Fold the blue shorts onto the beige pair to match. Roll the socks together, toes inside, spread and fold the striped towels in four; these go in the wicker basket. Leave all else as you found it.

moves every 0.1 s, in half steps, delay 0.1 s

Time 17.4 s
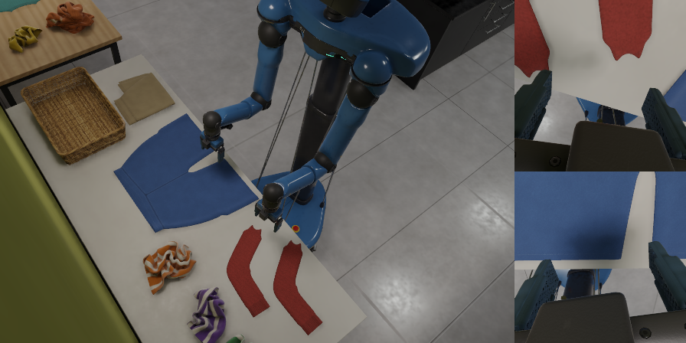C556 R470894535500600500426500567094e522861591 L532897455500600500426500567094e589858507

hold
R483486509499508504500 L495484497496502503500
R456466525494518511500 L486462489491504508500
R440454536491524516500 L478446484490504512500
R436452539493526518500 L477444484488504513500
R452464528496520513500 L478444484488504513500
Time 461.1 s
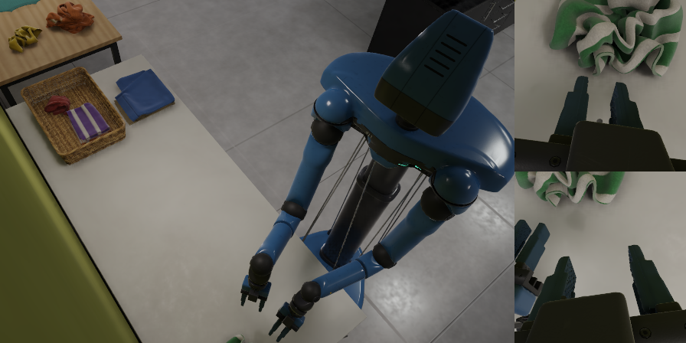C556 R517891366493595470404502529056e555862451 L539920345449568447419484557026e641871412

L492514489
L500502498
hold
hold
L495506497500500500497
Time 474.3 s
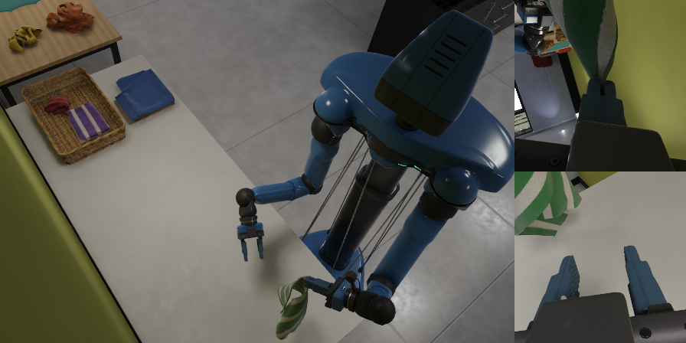C556 R517880406518550415402500479048e575872491 L553816365419537546442458430003e627857379

B497471491
B496465490
B495460488
B494456487
B494452486
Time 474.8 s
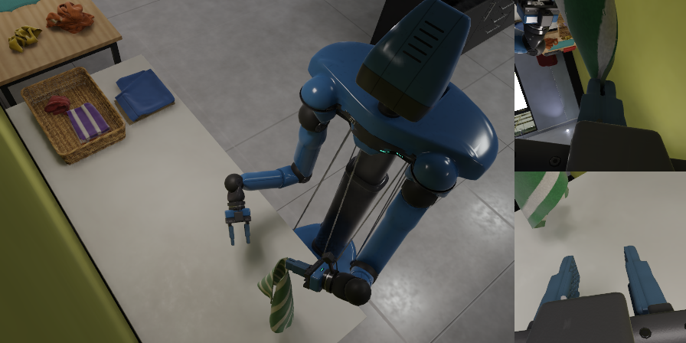C556 R503880423515550415402500483048e564872505 L537816380421537548439458433003e612857392

B494449485
B494447484
B493445483
B493444483
B493444483
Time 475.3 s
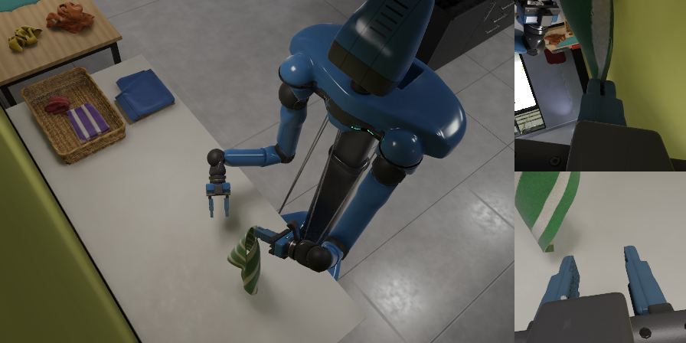C556 R481880452510550414401500489048e547872530 L512816407424537553435458436003e588857414

B493445483
B493447484
B494450485
B494453486
B495456487
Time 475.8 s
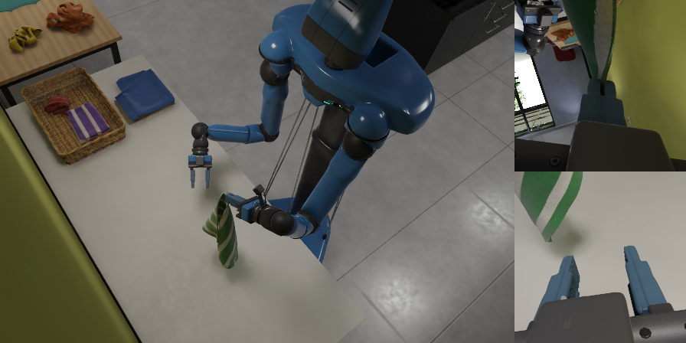C556 R459880484505550413400500495048e530872557 L488815438427537558432458441003e564857439

B496461488
B496467490
B496473492
B498479494
B499485495
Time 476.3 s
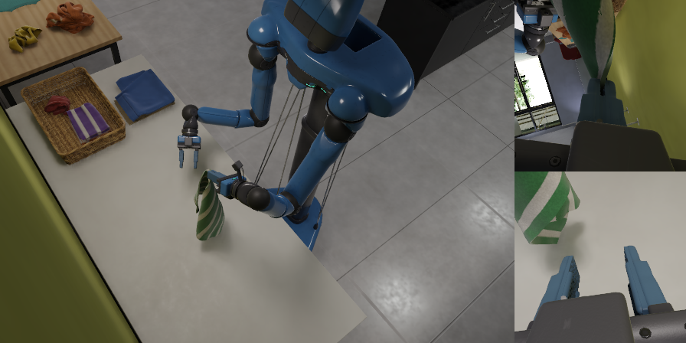C556 R446880506501550413400500499048e520872577 L473816459430537561429458444003e549857457

B499492497
hold
hold
hold
hold
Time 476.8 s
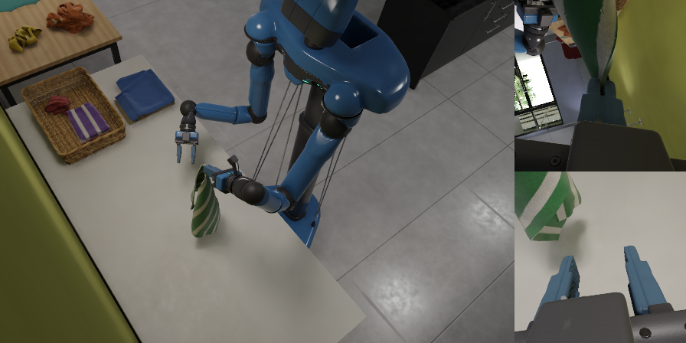C556 R444880511500550413400500500048e518872581 L470816463430537561429458444003e546857460

hold
hold
hold
hold
hold
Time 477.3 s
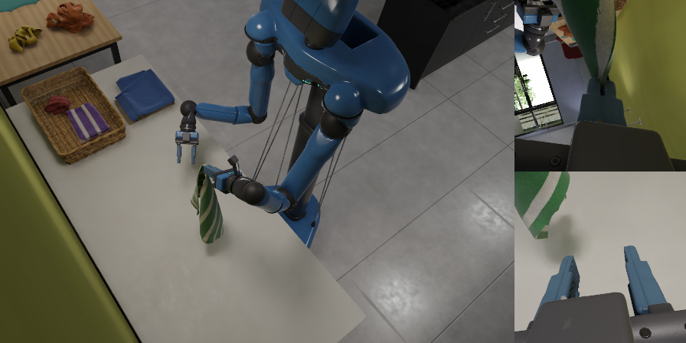C556 R444880511500550413400500500048e518872581 L470815463430537561429458444003e546857460

hold
hold
hold
hold
hold
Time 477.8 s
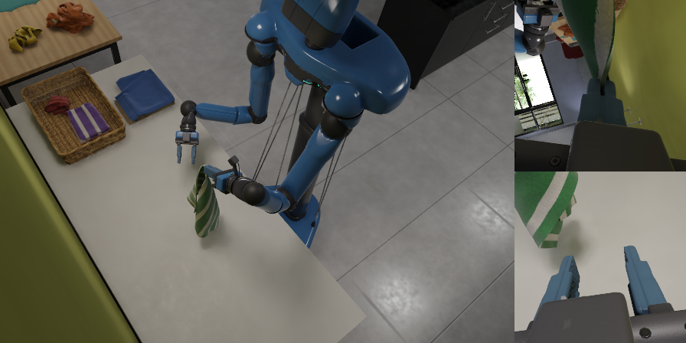C556 R444880511500550413400500500048e518872581 L470815463430537561429458444003e546857460

hold
hold
hold
hold
hold
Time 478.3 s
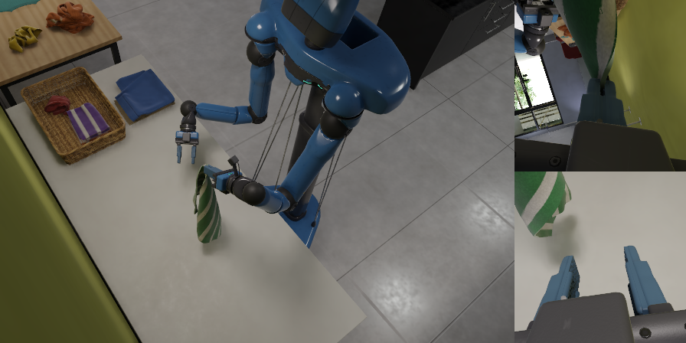C556 R444880511500550413400500500048e518872581 L470815463430537561429458444003e546857460

hold
hold
hold
hold
hold
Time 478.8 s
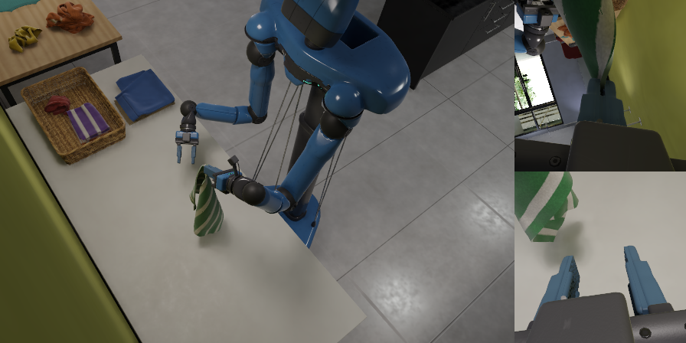C556 R444880511500550413400500500048e518872581 L470815463430537561429458444003e546857460

hold
hold
hold
L500500500491504508500
L500500500483510516500
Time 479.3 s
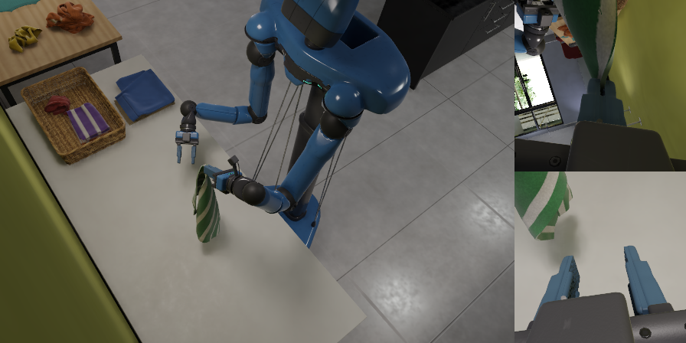C556 R444880511500550413400500500048e518872581 L470815463430537561429458444003e546857460

L502498500474516523500
L502498500465518529500
L500500500461520532500
L500500502462520534500
L500498502462520534500
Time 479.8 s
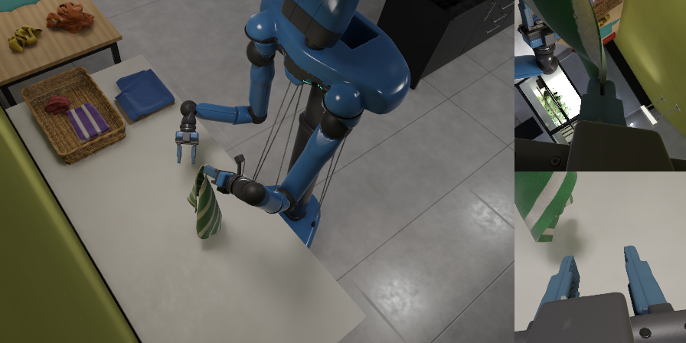C556 R444880511500550413400500500048e518872581 L470816462430537561436430470003e546857460

L500498500462520534500
L500500500462520534500
L500500500460520534500
L500498500460520534500
L500498500462520534500
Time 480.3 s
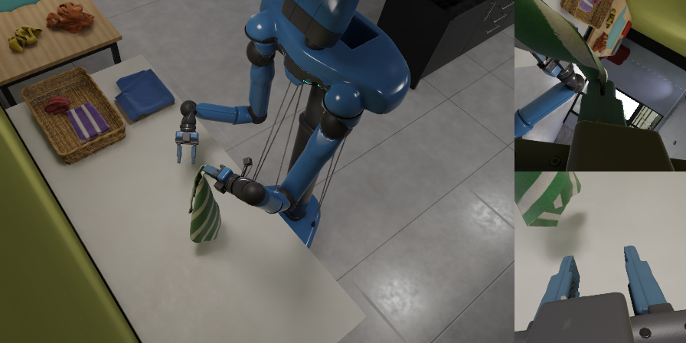C556 R444880511500550413400500500048e518872581 L470816463430537561461408511003e546858460

L502500500461520532500
L502500502463520532500
L500498502470516526500
L500500500477512519500
L500500500488506511500
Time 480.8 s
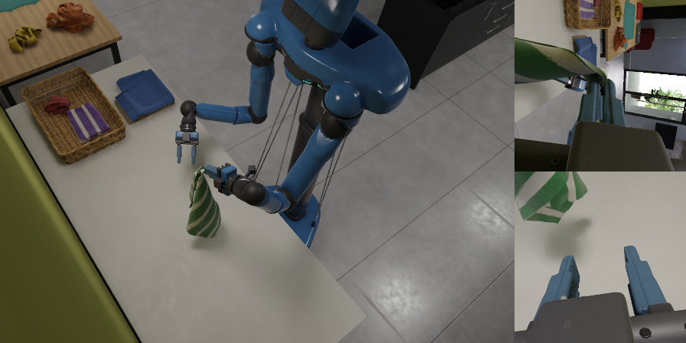C556 R444880511500550413400500500048e518872581 L470815463430537561494411546003e546857460

hold
hold
hold
hold
hold
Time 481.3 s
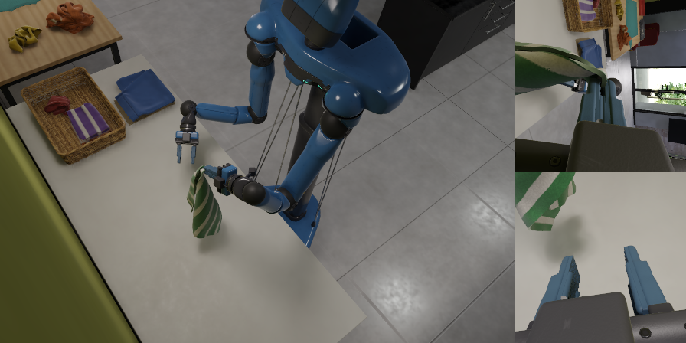C556 R444880511500550413400500500048e518872581 L470816463430537561499414551003e546858460

hold
hold
hold
hold
hold
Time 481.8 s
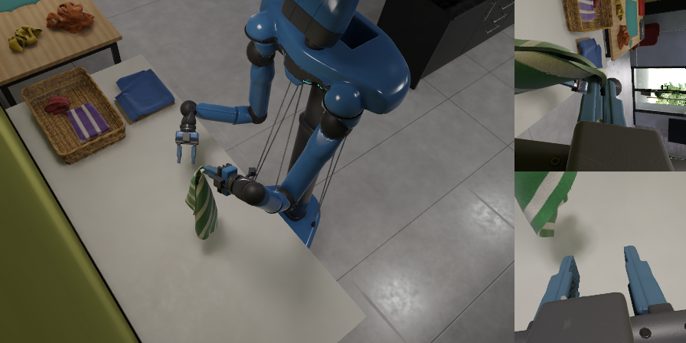C556 R444880511500550413400500500048e518872581 L470816463430537561499414551003e546858460

hold
hold
hold
hold
hold
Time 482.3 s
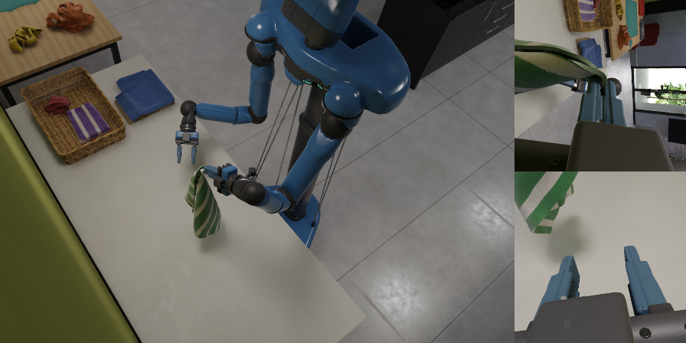C556 R444880511500550413400500500048e518872581 L470816463430537561499414551003e546858460

hold
hold
hold
hold
hold
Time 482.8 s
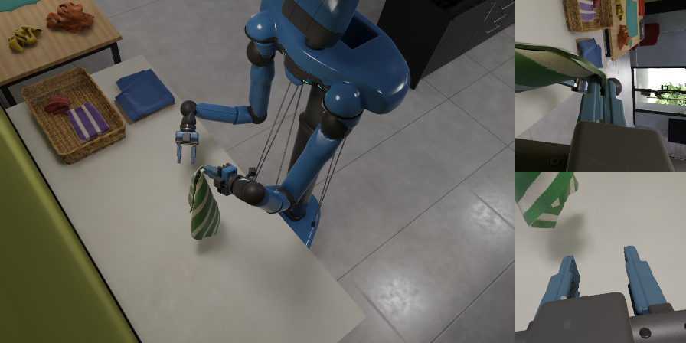C556 R444880511500550413400500500048e518872581 L470816463430537561499414551003e546858460

hold
hold
hold
hold
hold
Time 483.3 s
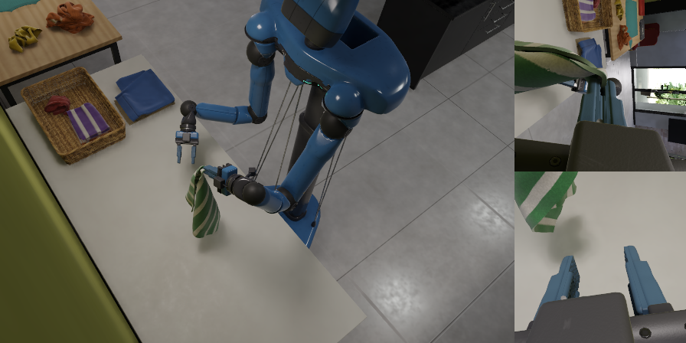C556 R444880511500550413400500500048e518872581 L470816463430537561499414551003e546858460

hold
hold
hold
hold
hold
